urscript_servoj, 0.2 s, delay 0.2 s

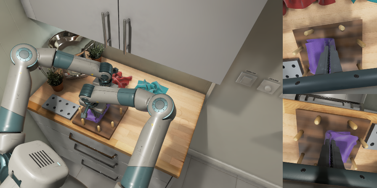R joints 113 4 -101 107 -81 74 -79, 499 111 88, 17 6 -98, 0 100 6, 4. L joints 121 22 -121 99 -65 73 65, 601 112 89, 1 6 -100, 0 -100 -6, 4. Torso joints 651. Base. Camera 15 -303 1092, 57 20 -79, 41 -91 6
servoj([1.9704, 0.0624, -1.7549, 1.8597, -1.4068, 1.2886, -1.3739]) # right
rq_move(247) # right
servoj([2.1115, 0.3806, -2.1059, 1.7265, -1.1324, 1.2713, 1.1349]) # left
rq_move(247) # left
set_torso([0.651])
set_base([0.000, 0.000, 0.0000])

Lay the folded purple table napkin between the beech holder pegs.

servoj([1.9194, 0.1547, -1.7954, 1.9337, -1.4404, 1.2322, -1.3899]) # right
rq_move(244) # right
servoj([2.0515, 0.2782, -2.1185, 1.6601, -1.1197, 1.2647, 1.1593]) # left
rq_move(244) # left
set_base([0.000, 0.000, 0.0005])
